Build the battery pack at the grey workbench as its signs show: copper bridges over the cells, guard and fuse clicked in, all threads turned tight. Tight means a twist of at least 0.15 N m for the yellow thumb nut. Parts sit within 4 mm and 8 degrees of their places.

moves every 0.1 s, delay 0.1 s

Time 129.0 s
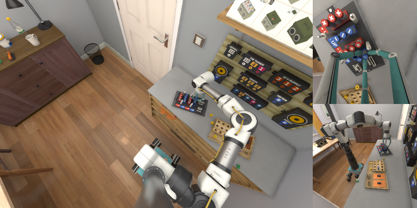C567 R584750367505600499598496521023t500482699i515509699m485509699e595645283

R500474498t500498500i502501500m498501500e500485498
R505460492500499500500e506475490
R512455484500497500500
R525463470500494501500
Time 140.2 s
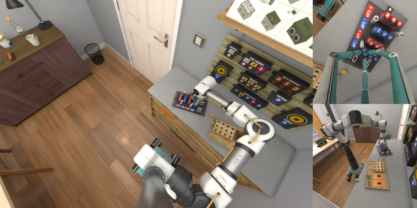C567 R581742356503600503536497593029t500479699i518510699m482511699e608639270

R544477461499477500500
R553490454499474500500e536497450
R557497451499473500500e535499446
R557499450498472500500
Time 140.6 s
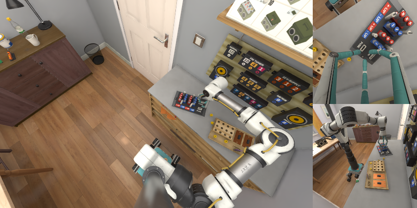C567 R595734344502600503512497599031t500478700i519511699m481511699e619636255

R556501450498472500500
R556501450498472500500
R556502450499472499500e523508446
R557502450499472499500e519505446
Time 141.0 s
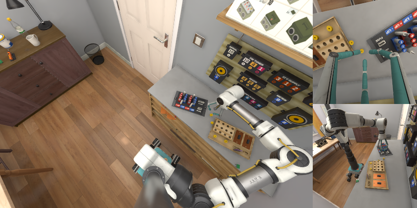C567 R613735329501600502482499598031t500478700i519511699m481511699e628638238

R556502449499472499500
R557501449499472500500
R557501450499472500500
R557501450499472500500e509511454
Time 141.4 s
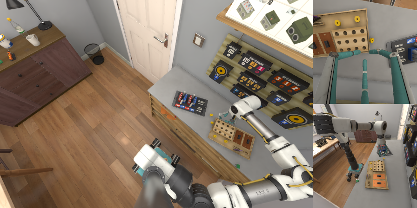C567 R631736313501600501453499588031t500478700i519511699m481511699e632641221

R557502450499472500500e506509455
R556503450499472499500e504508459
R555507451499472499500
R547519458499474499500
